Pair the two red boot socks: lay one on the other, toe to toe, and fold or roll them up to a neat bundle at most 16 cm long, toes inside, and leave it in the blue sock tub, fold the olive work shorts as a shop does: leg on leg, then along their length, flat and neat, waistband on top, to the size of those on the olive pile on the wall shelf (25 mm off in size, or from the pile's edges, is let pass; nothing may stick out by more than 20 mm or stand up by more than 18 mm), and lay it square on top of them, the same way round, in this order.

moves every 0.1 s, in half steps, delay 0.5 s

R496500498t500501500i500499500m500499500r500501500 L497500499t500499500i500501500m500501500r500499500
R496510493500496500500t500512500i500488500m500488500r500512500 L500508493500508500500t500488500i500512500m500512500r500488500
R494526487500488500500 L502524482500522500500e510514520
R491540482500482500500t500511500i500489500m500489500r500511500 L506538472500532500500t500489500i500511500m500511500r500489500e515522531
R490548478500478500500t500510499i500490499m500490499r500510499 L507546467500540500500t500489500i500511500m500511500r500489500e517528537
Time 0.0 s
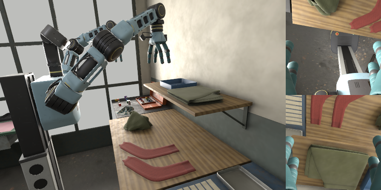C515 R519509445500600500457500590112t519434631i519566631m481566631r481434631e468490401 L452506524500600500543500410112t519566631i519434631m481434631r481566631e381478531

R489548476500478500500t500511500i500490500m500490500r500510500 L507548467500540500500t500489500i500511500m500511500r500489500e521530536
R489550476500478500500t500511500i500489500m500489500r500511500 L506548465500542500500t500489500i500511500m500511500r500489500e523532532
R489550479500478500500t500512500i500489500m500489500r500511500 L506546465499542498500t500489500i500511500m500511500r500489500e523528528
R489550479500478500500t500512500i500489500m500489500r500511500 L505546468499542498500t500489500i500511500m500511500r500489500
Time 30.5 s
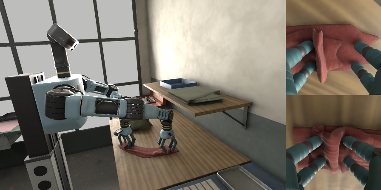C515 R528643456500600500404500473031t519475631i519522631m481524631r481479631e485556402 L463643476500600500425500566064t518541632i519461632m481460631r481540631e432565541

R489460483503500491500 L492458491
R488460482502500489500 L492460491
R485460481504500488500 L491460489
R485460481504500488500 L491460489
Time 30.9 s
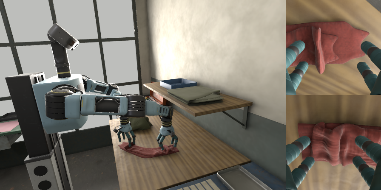C515 R528637456500600500404500473067t519458631i519541631m481541632r481459631e487552399 L463637476500600500425500566081t518548631i519451632m481451631r481548631e433563542

R485460481504500488500 L491460489
R487462480502500489500 L492460491
R487462480502500489500 L491460489
R490468485502500492500 L493466493
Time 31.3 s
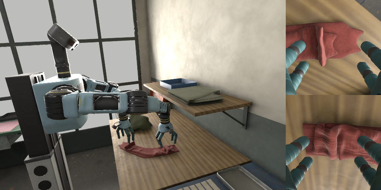C515 R527630454506600502404506473069t519457631i519543631m481543631r481458631e490546392 L462631475500600500425500566080t518548631i519451632m481451631r481548631e433560543

R492478491501500494500 L494478494
hold
hold
hold
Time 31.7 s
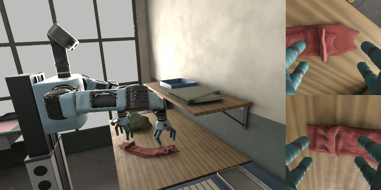C515 R525624451513599504405514474069t519457631i519543631m481543631r481457631e491539384 L461624473500600500425500566080t518548631i519451632m481451631r481548631e434558543

R485504503501512502500t500506500i500494500m500495500r500506500 L493506507501498502500t500507500i500494500m500494500r500507500
R470510505500524504500t500512500i500488500m500488500r500512500 L485510514502496503500t500514500i500486500m500486500r500515500
R458516508500534507500t500512500r500512500 L481516522503496505500t500514500e488496510
R454516511501538509500t500512500i500488500m500488500r500512500 L480516525505496504500
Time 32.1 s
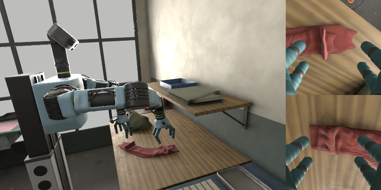C515 R524621450516599505405517474069t519457631i519543631m481543631r481457631e491536381 L460621472500600500425500566080t518548631i519451632m481451631r481548631e434557543

R453516512501538509500i500492500m500492500r500508500 L480516525
R454516511501538509500t500506499i500490498m500490498r500510498 L480518525504496502500
R453516509501538509500t500504500i500495500m500495500r500504500 L480518525502496503500
R454516511501538509500t500505499i500492498m500492498r500508498 L480518525503496505500
R454516511501538509500t500513496i500481494m500481494r500519494 L480516525503496505500
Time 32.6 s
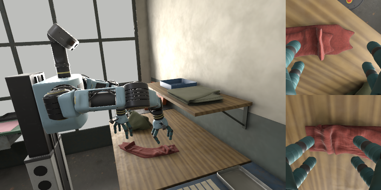C515 R521622450515599503403515484052t519467631i519535631m481535631r481466631e491536382 L459622474498600501424498565102t518560631i519441632m481441632r481559631e433557544

R454518511501538509500t500503500i500495499m500494499r500505499 L479516523
R453518509502538511500t500508498i500487496m500486496r500513496 L479516523504496502500
R453518509501538509500t500494502i500509503m500509503r500490503 L481518522504496502500
R455518508501536509500t500495502i500509503r500491503e499510513 L485522517
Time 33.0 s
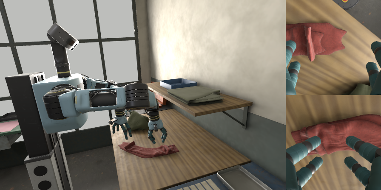C515 R513625452510599501401510505034t519475630i519525630m481525631r481476630e491538384 L456625479497600503423496563109t518563631i519437631m481437631r481563631e430557547

R458522508500534507500e498510516 L492528510502498503500
R463528505502532506500t500497501 L498532504
R467534505502528503500 L500534500
R471540502501526502500 L501534497
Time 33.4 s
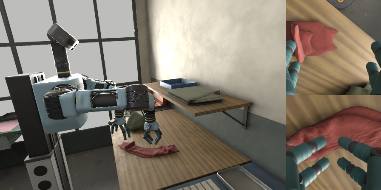C515 R506628454505600500404505527016t519482629i519514628m481514628r481486628e491540386 L453628483494600504422493562110t518563631i519437631m481437631r481563631e427557549

R471542502500524500500 L501534497e507508488
R478542502500520500500 L502534496
R482542502500514500500 L502532496
R488532500500508500500 L501524494
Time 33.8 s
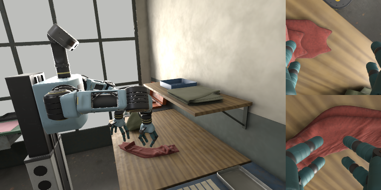C515 R499631456501600500411501546028t519478631i519522631m481522631r481478631e491541388 L451632485493600505421491561110t518563631i519437631m481437631r481563631e425559550

hold
hold
hold
hold
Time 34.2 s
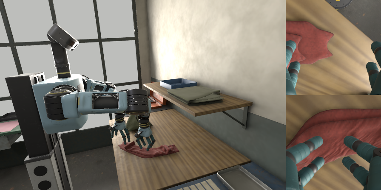C515 R495638456500600500418500558030t519477631i519523631m481522631r481477631e490545390 L451638485492600506421490560110t518563631i519437631m481437631r481563631e426561548

hold
hold
L499498498
L501498497
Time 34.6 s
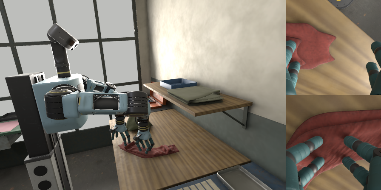C515 R493642456500600500421500561030t519477631i519523631m481522631r481477631e490547391 L452641485492600506421491560110t518563631i519437631m481437631r481563631e426562547

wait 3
R499500498 L497500499
R499504498 L497504499
R499510498502502499500 L497510499499502498500
R499510498 L497510499
R498508497 L497508499
R498506497 L498506501
L498506501
Rm500501500
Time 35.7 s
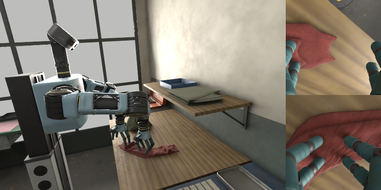C515 R493643456500600500421500561030t519477631i519523631m481522631r481477631e490547391 L452641484492600506421491561110t518563631i519437631m481437631r481563631e426562547

R499504498 L499504498
L499504498
Rm500501501
Rr500499501
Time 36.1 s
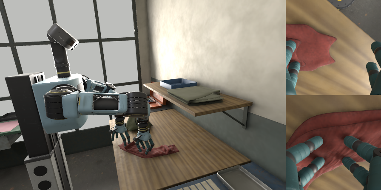C515 R493644456500600500421500561029t519477631i519523631m481522631r481477631e490548391 L452643485493600505421492561110t518563631i519437631m481437631r481563631e426563547

hold
Rt500499501 Li500500499
hold
Rm500502500
Rt500499500r500498500 Li500501500
Ri500501501
Li500501501m500501500
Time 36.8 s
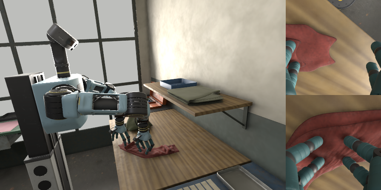C515 R493644456500600500421500561030t519477631i519523631m481523631r481477631e490548391 L452643485494600504421493561110t518563631i519437631m481437631r481563631e425563548

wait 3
Li500501501
hold
Ri500502500 L498502501
L495502503
L492502505
L487502506
L485502507m500502501
L485500507i500503501
L488500508i500504501
L488502508
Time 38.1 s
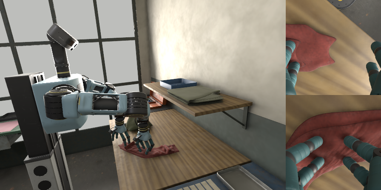C515 R493644456500600500421500561030t519477631i519523631m481523631r481477631e490548391 L451643485494600504421493561111t518563631i519436631m481436631r481563631e425563548

L488502508i500504501m500503501
Rm500500501 L487502509i500504501
Ri500501501 L485502507m500504502
L485502507
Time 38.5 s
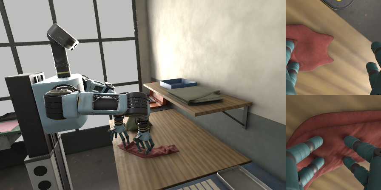C515 R493644456500600500421500561030t519477631i519523631m481524631r481477631e490548391 L450643486494600504421493561112t518563631i519435631m481436631r481563631e424563549

Rr500498501 L487500506
Lm500505502
Rm500500499 Lm500506502
Li500501501
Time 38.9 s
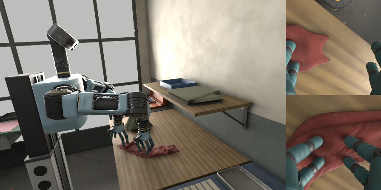C515 R493644456500600500421500561030t519477631i519523631m481524631r481477631e490548391 L448643487494600505421492561110t518563631i519437631m481436631r481563631e422562550

Lm500506501
Li500500501
L499498498500500500500t500496500i500504500m500507501r500495500
L499484498t500489500i500510499m500512500r500488500
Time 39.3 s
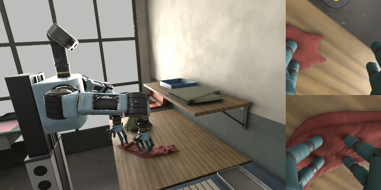C515 R493644456500600500421500561030t519477631i519523631m481523632r481477631e490548391 L446643488494600505421492561108t518563631i519439632m481436631r481563631e420562551

Ri500502500r500498500 L500466500503500501500t500489500i500509499r500488500
L502458499503504501500t500489500i500509499m500510500r500489500
L502458496501510502500t500489499i500510499m500510499r500489499
L505470492499522503500t500498500i500503500m500503500r500496500
Rm500500501 L508480490499530503500t500491500i500516500m500515500r500484500
L510488489498538501500t500499500i500501500m500501500r500498500
Ri500502501 L510492489497540502500t500489500i500515500m500514500r500485500
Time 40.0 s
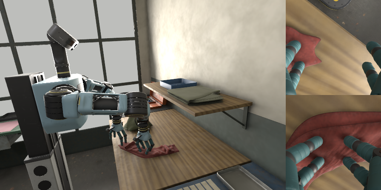C515 R493644456500600500421500561030t519477631i519523631m481523631r481477631e490548391 L446641488494600505421492561092t518554632i519446632m481446632r481554631e420561551

L508492487497540502500t500500499i500499500m500498500r500503500
Rt501499500 L508492487498540504500
Rm500501500 L508492487499540503500t500503500
L510492489498540501500m500497499
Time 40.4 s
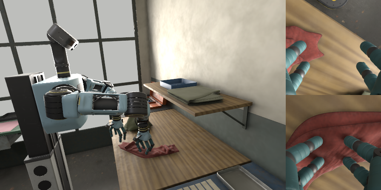C515 R493644456500600500421500561030t519477631i519523631m481523631r481477631e490548391 L447635488493600506428491569077t518547631i519454631m481454631r481545631e422559551

L511492488498540501500
L511492488497540502500
Rt499499501r500498501 L508494487498540504500e522486490
L508494487497542502500e520488490
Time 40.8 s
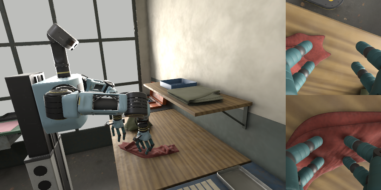C515 R493644456500600500421500561030t519477631i519523631m481523631r481477631e490548391 L449634486493600505445492583065t518541631i519460632m481460632r481539631e424558550

L510496489498542501500
L511498491498540501500
L512500492498540501500
L512502492497540502500
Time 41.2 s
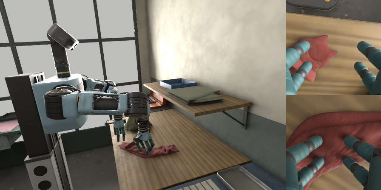C515 R493644456500600500421500561030t519477631i519523631m481523631r481477631e490548391 L450633484494600506466492594069t518543631i519458632m481457631r481543631e427557549

L512502492497540502500
Rt500500499 L511502491497540502500
L511500491497540502500
L512502492498540501500
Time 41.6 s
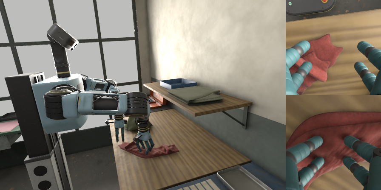C515 R493644456500600500421500561030t519477631i519523631m481523631r481477631e490548391 L452632483494600506489493599069t518543631i519458632m481457631r481543631e430555547

L512502492498540501500
L510502493498540501500
Rm500500499r500498500 L509500492497540502500
Rt500500501 L510500493498540504500
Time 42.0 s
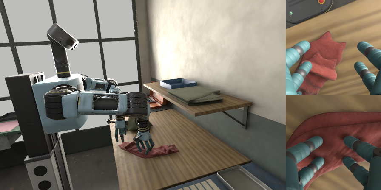C515 R493644456500600500421500562030t519477631i519523631m481523631r481477631e490548391 L454632481494600506512495599069t518543631i519458632m481457631r481543631e432555546

L512502492498540504500
L512502492498540501500
L507502493498530501500
hold
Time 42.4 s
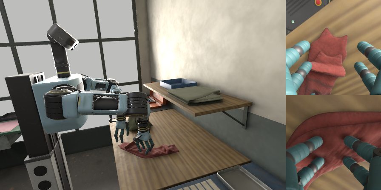C515 R493644456500600500421500561030t519477630i519523631m481523631r481477631e490548391 L456633480494600506534497594069t518543631i519458632m481457631r481543631e434554545

Rm500500501
hold
Rt500499500i500502500
hold
